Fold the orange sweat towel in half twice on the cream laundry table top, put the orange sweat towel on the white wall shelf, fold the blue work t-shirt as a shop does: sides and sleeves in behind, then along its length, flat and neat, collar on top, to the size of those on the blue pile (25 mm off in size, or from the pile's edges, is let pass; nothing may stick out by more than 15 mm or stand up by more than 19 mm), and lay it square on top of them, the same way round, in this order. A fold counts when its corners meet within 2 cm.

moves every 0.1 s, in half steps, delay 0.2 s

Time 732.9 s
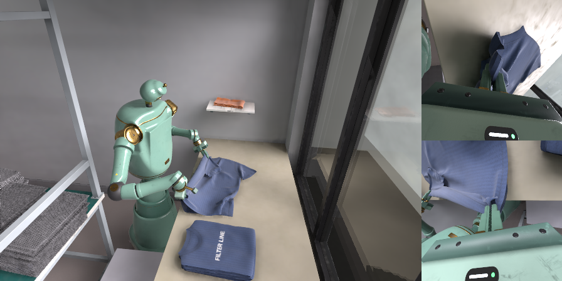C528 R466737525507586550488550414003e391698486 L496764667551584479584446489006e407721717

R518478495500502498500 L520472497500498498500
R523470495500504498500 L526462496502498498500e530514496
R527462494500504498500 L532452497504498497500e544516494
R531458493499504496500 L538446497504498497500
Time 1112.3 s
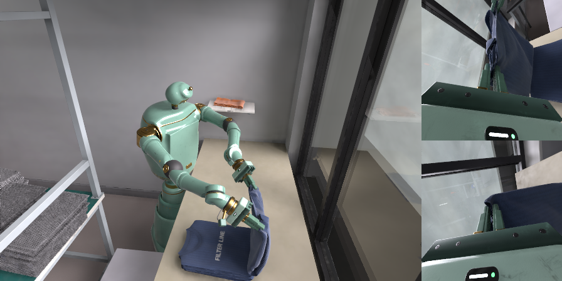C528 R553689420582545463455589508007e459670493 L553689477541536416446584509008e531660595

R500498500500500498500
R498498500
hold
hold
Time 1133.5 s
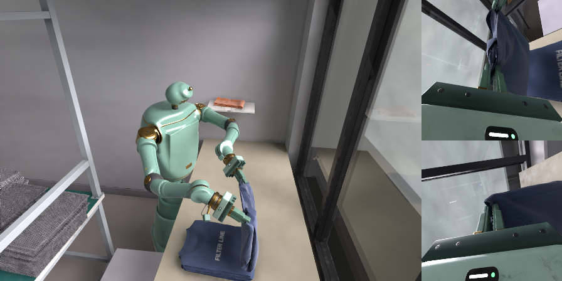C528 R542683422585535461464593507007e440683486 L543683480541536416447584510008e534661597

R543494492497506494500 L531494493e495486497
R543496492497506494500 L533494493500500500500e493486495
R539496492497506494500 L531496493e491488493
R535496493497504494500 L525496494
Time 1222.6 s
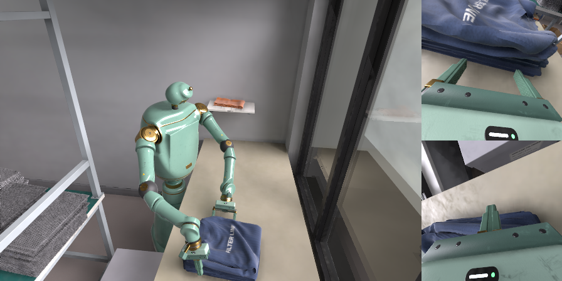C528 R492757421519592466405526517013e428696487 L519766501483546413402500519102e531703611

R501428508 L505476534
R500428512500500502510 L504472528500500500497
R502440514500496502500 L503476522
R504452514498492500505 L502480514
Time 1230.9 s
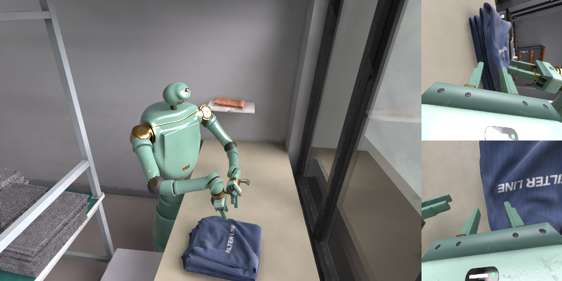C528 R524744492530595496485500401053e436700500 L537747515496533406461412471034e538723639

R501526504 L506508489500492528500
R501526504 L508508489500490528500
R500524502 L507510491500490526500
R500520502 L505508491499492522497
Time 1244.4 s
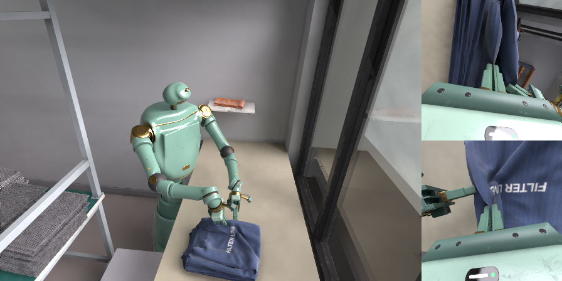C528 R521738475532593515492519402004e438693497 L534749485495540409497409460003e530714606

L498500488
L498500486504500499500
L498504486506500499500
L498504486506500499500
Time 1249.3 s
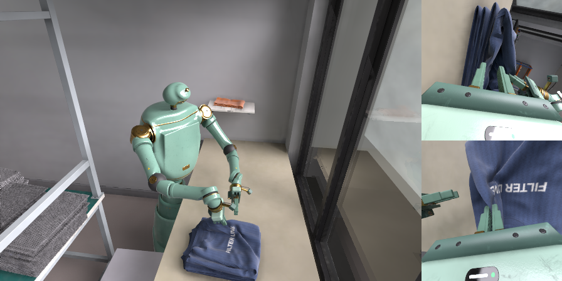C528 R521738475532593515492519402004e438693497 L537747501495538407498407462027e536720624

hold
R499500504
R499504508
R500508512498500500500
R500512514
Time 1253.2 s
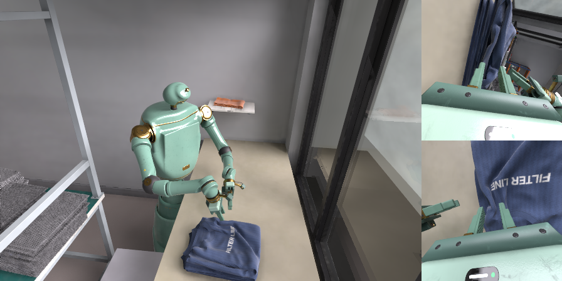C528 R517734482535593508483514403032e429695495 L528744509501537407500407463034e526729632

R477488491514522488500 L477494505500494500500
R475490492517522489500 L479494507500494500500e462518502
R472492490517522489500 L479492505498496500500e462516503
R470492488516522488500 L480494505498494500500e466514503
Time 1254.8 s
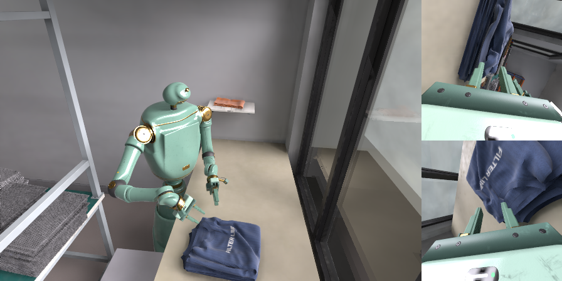C528 R490727472571569509443565449041e385701496 L511740514517536408506407465034e496739634

R463496495516522488500 L474498504500496500500
R465496497514522488503 L473498506500494500500e468502503
R465496499514522488500 L471496506500492500500e478500503
R468496501515520490500 L471498506500494500500e488500504
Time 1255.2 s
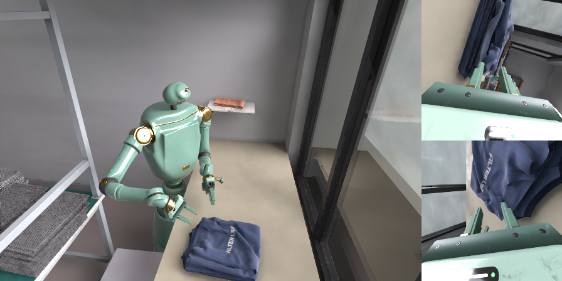C528 R482726471579562503442575468044e373699499 L505740514520535409508406465034e489739634

R482498501509512495500 L482498503e508500503
L494500501e530500500
R498500500502502498497 L498502500e532500499
R486506504505508495500 L484502498500496500500e498500498
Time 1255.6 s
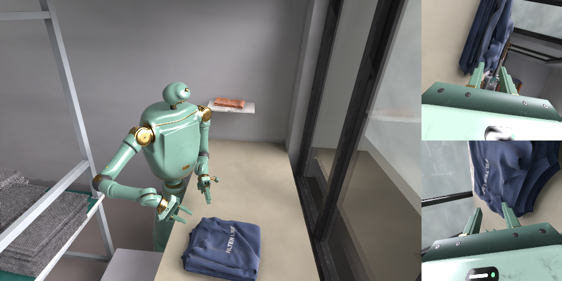C528 R477726470582558500443580478044e367697502 L501739515523535409509406466034e491739635

R475510506509512493500 L471502498500494498500e473500496
R480506503505508495500 L476500499500496498500e492500497
Le522498497
R500506502502504500497 L498504498500498500500e525498494
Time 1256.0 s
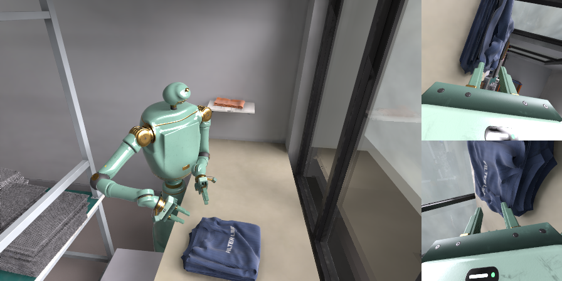C528 R473727471584555497446583485041e363696504 L497740515526535410509406466034e490739634

R487524506507510495500 L476508489500496502500e492498487
R475534508509512493500e478516527 L461508485500494500500e483496478
R481522507505508495500 L472504490e513494480
R496508503 L493502497e546494485
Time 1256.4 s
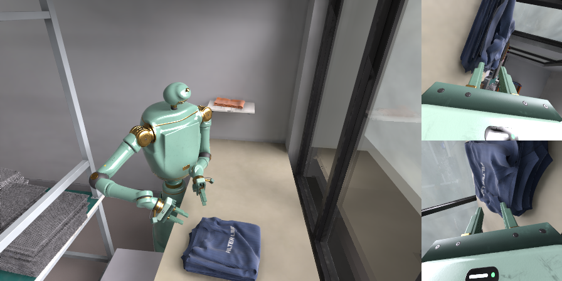C528 R471731472585552494447585492038e360698507 L492741513528535411510406467034e490739631

Le560490485
R495514505502504500497 L489504494500498500500e533490479
R479540509507510495500 L463510479500494500500e484494470
R477546511509512493500 L456510478500494500500e469496468
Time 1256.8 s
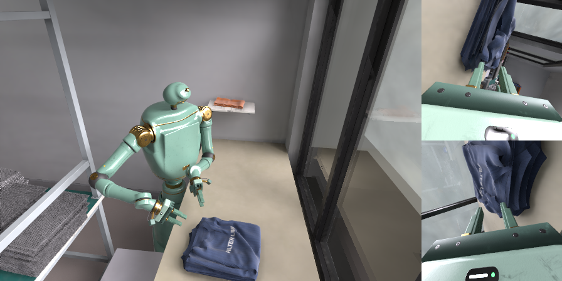C528 R470734473585552493448585494035e359699509 L491742512529535411510406467034e499737627

R487526506 L476506489e499494478
L496502499e526492484
R497514505502504500500 L491504493500498500500e512492482
R485534508506508497500 L469510482500496500500e484492472
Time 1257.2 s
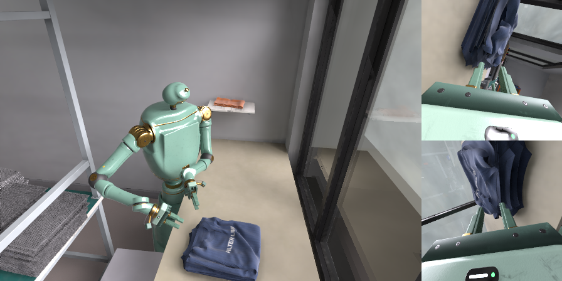C528 R467740474586549490450587501035e357702513 L485743509532534412511406468034e498736622

R481534509505508495500 L465508483500496500500e487490469
R491518505 L483504492e511488476
R500504502500502500497 Le528488482
R501506504502502500500 L498502498
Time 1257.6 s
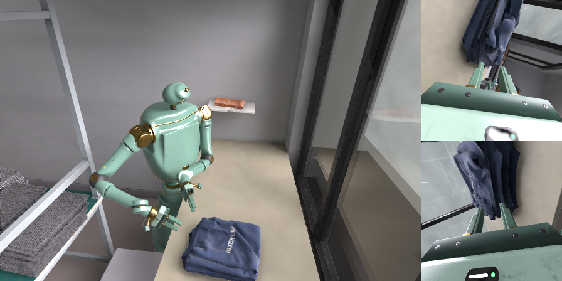C528 R464746475587548488453588506035e355705517 L480745506534534412512406468034e498733616

R493514505504504497500 L485504492500498500500
R490514503 L483502492
hold
R500500502500502500500
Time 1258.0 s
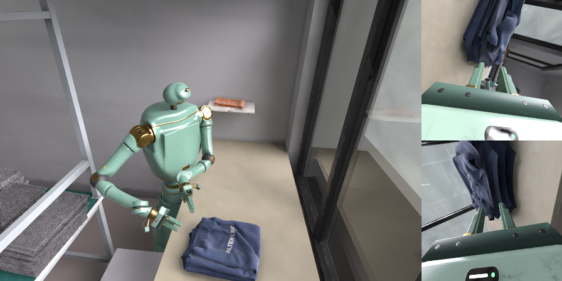C528 R463748476587547487454588508032e355706519 L478745504535534413512406468034e497732614

R502500502
hold
hold
L500500500e526486484
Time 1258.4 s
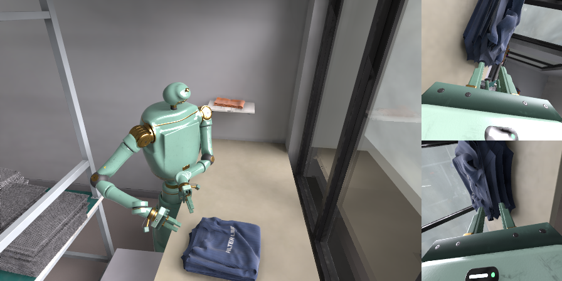C528 R464748476587547486454588508032e355706519 L478746504535534413512406468034e497732614

Le553470464
Le564458452
L502500500e559450447
L502500500e552444444
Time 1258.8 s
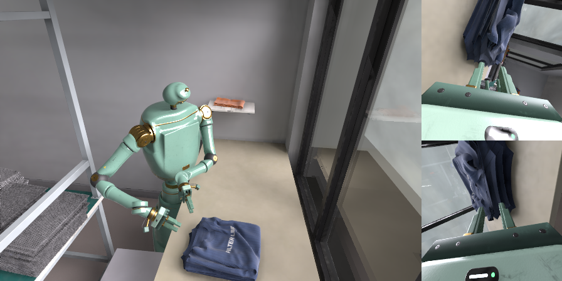C528 R464748476587547486454588508032e355706519 L477746505535534413512406469034e506727607

Le544438443
Le534432442
L500498500e524426442
L502498500e514422441
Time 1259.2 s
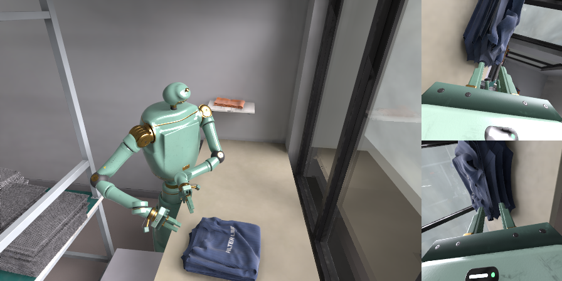C528 R464748476587547486454588508032e355706519 L477746505535533412512406469034e516714596

L502498500502498502500e504422443
L502496500503496504500e498444462
L502494500503496508500
L502490500506494513500
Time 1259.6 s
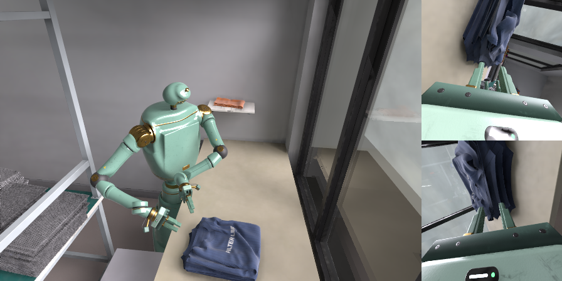C528 R464748476587547486454588508032e355707519 L478746504535534413514406469034e518699585

L504486497507490517500
L505484495509488521500
L505482495510488525500
L505482495510486527500
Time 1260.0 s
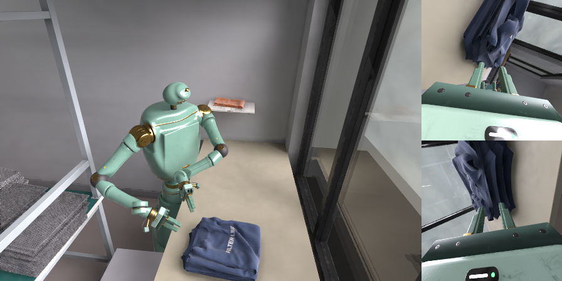C528 R464748476587547486454588508032e355706519 L479743504536543417527410465034e519698585

L507484495510486525500
L507488493510486525500e504492497
L507488491510486527500e504490497
L507490491508486527500e504494497
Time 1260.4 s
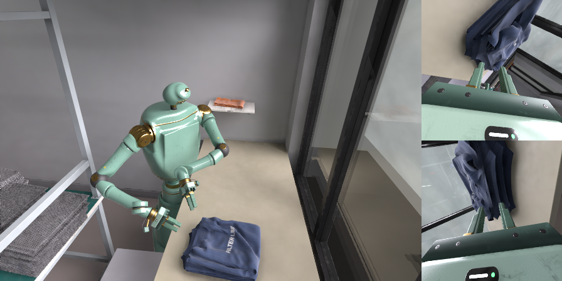C528 R464748476587547486454588508032e355706519 L480740502534556425548420463034e520697585

L509492493508486525500
L509494491510486525500
L508496489510486527500
L506498489510486527500
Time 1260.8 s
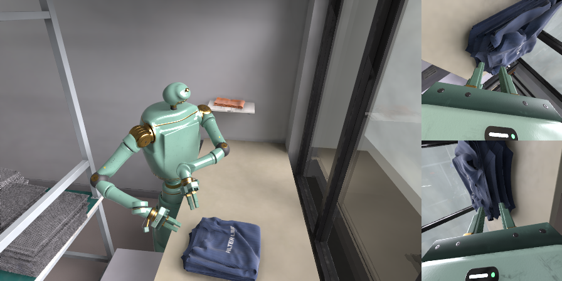C528 R464748476587547486454588508032e355706519 L482738500530568433566434464034e521696585

L509500491510486525500
L510502486508488525500
L512502482508486527500
L515504480510486527500
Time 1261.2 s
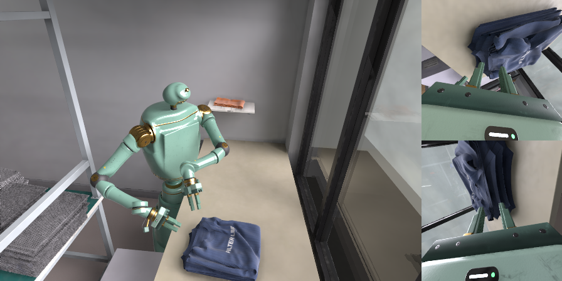C528 R464748476587547486454588508032e355706519 L484739497522577440581451467034e521696584

L515504478510486525500
L515506478510486525500
L515506478508486527500
L513508480508486527500
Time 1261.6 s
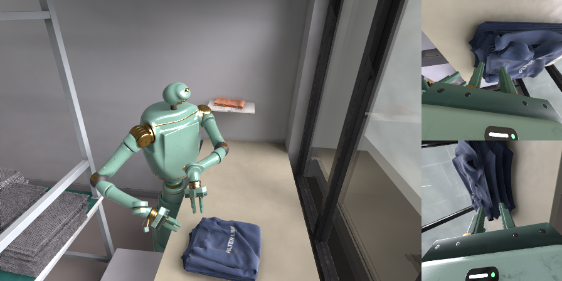C528 R464748476587547486454588508032e355706519 L487740493512585449592471473034e518695583

L510508482508488525500
L508510487510488525500
L505510493510486525500
L502516498505490518500
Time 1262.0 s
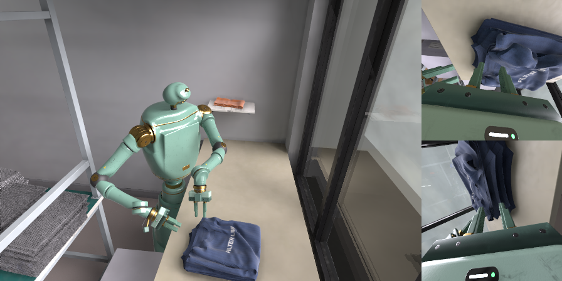C528 R464748476587547486454588508032e355706519 L490742489499590456598492481034e515693581

L502526500501496508500
L502534500
L502538500
L500532502
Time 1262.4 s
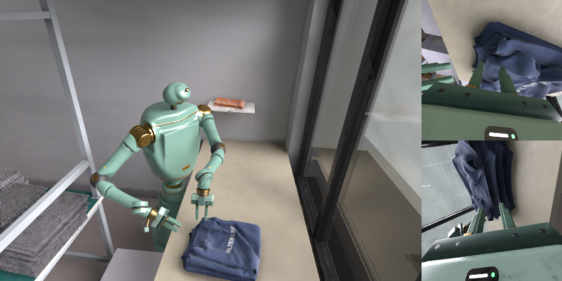C528 R464748476587547486454588508032e355706519 L490748488494591458599500486034e513695581

L500524502
L500512500
L500504500500500500497
L500500502500500500509
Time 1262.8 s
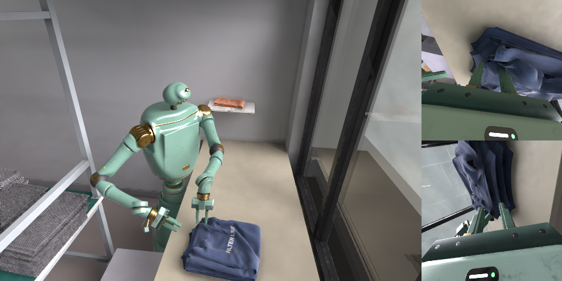C528 R464748476587547486454588508032e355706519 L490753488494591458599500486034e512697581

hold
hold
hold
L498498500500500500495
hold
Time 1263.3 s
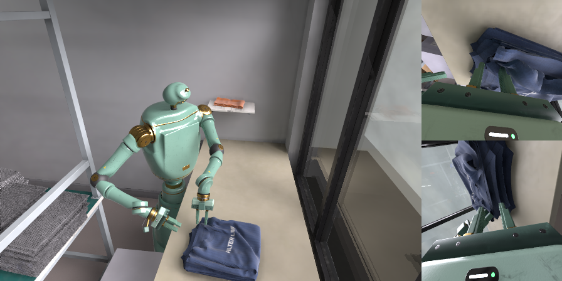C528 R464748476587547486454588508032e355706519 L490753488494591458599500486033e512697581

L496498501500500500493
hold
L496500501500500500495
L496500503
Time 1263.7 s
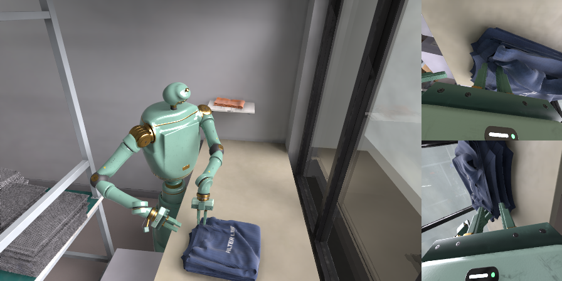C528 R464748476587547486454588508032e355706519 L490753488494591458599500486021e511697581

L494500503500500500495
hold
L496498501500500500497
L496498503
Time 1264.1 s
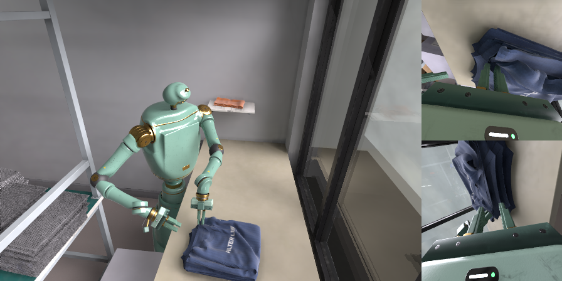C528 R464748476587547486454588508032e355706519 L489753488494591458599500486011e511697581

L496498503500500500495
L496500503
hold
hold
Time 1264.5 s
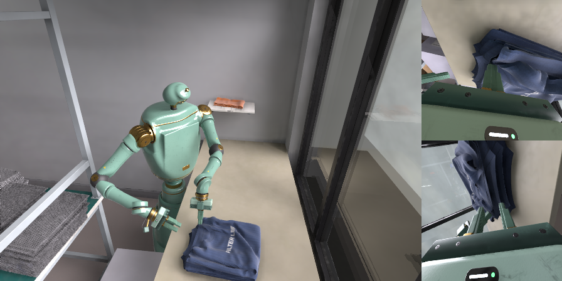C528 R464748476587547486454588508032e355706519 L488753489494591458599500486000e511697581

L498498500
hold
hold
hold
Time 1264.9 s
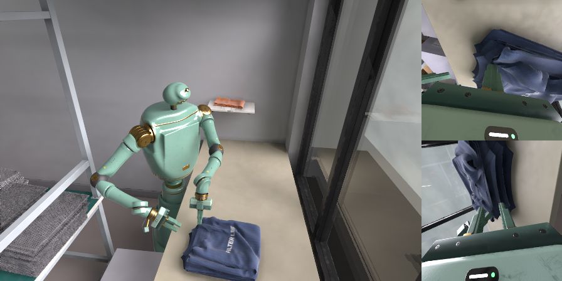C528 R464748476587547486454588508032e355706519 L488753489494591458599500486000e511697581

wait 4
L500498500
L500494500
L498490500
L498486500
L498484500
L498482500e508488497
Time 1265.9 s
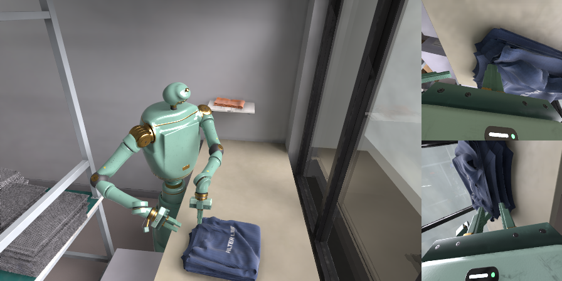C528 R464748476587547486454588508032e355706519 L488752488494591458599500486000e511697581

L500482500
L500484500
L498490500
L498492500
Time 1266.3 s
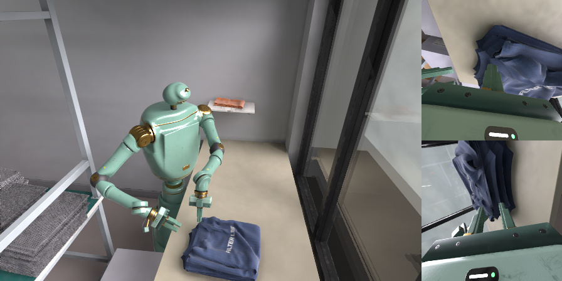C528 R464748476587547486454588508032e355706519 L488748488494591458599500486000e513695581

hold
hold
hold
hold
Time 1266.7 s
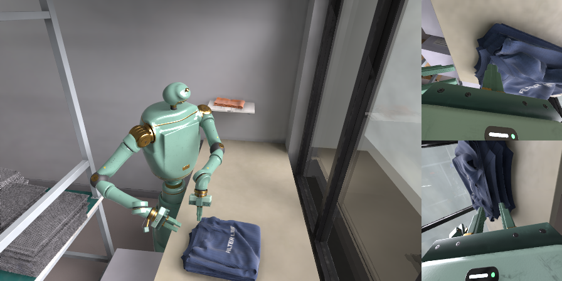C528 R464748476587547486454588508032e355706519 L487747488494591458599500486000e513694580

L504500499500500500515
L506500499500500500536
L508502499
L508506499
L506510499
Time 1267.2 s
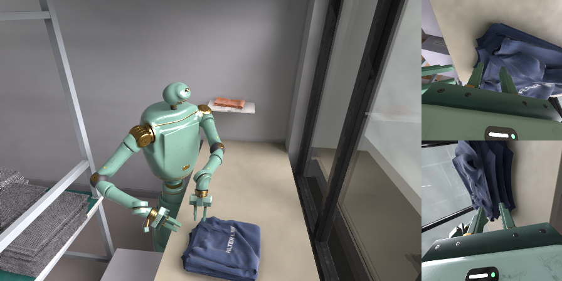C528 R464748476587547486454588508032e355706519 L488747488494591458599500486036e513694580

L504512499
L502516500
L500518500
L500520500
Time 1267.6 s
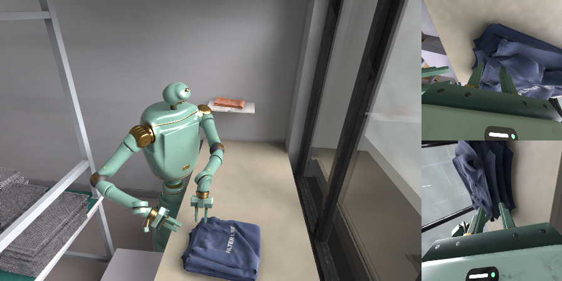C528 R464748476587547486454588508032e355706519 L489750488494591458599500486036e512695580

L500518500
L500514500
L500510500
hold
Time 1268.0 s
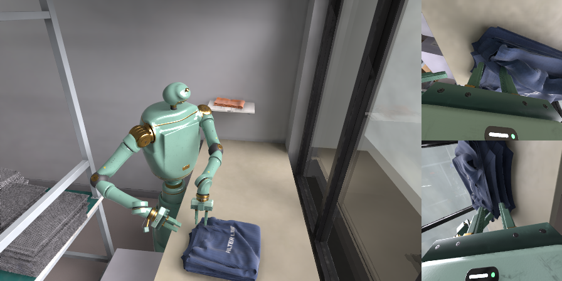C528 R464748476587547486454588508032e355706519 L489754487494591458599500486036e510696580

hold
hold
L498502500500500500494
L498502502500500500490
hold
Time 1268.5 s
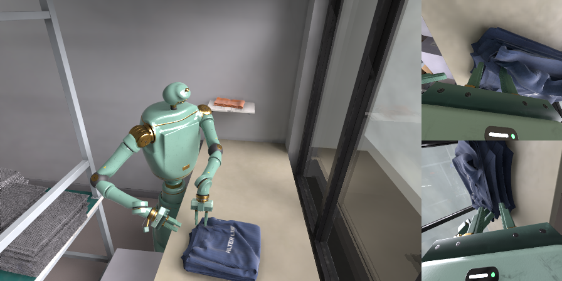C528 R464748476587547486454588508032e355706519 L489755487494591458599500486031e510696580

L496502501500500500493
hold
L494502501500500502495
hold
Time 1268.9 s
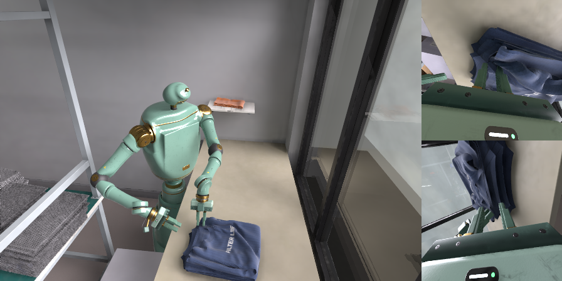C528 R464748476587547486454588508032e355706519 L489755487495591458599499486020e510696580

L496500503500500500495
L494500503
L494502501500500502497
hold
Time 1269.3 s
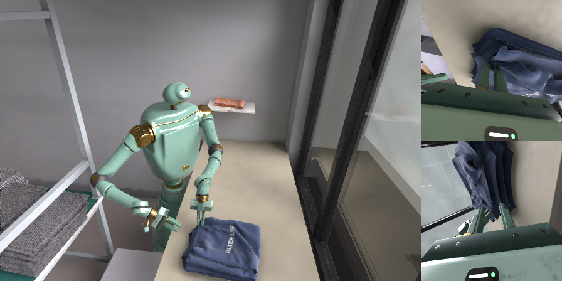C528 R464748476587547486454588508032e355706519 L489755488495590458599499486006e510697581

L496500501500500500495
hold
L496502501
L496502503
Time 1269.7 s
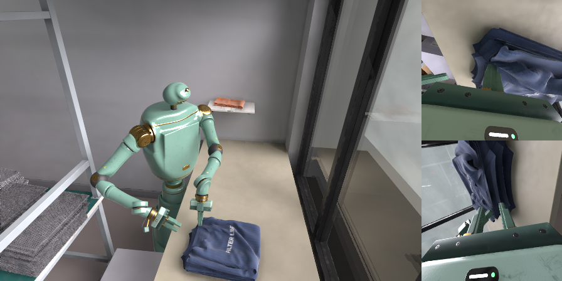C528 R464748476587547486454588508032e355706519 L488755487495590458599499486000e510697580

hold
hold
hold
hold
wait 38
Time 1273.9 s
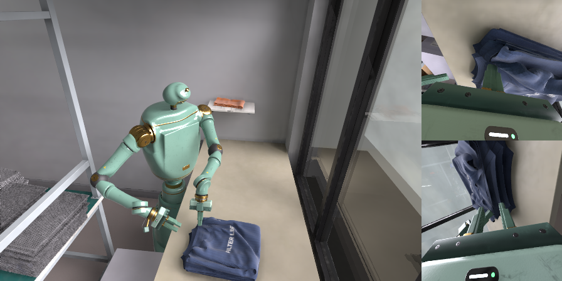C528 R464748476587547486454588508032e355706519 L488755488495590458599499486000e510697581

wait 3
L496494501500500502510
L496486503500500502508
L497476505
L497470505500500500505
L497476507499502496500
L497484507499504490503
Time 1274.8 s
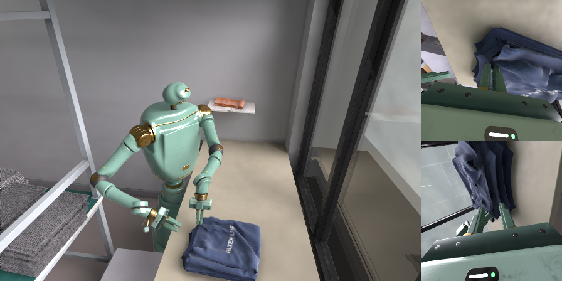C528 R464748476587547486454588508032e355706519 L487751488494590458599500486006e512696581

L495492509497508482500
L493496509497512476500
L494498511496514472500
L492498511494514473500
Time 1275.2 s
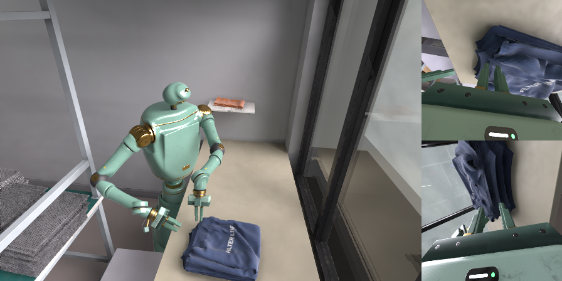C528 R464748476587547486454588508032e355706519 L487748490501590456598490482013e513696581

L492500513494512473500
L490502516496512472503
L488500514496514472500e498496498
L490500512496514472500
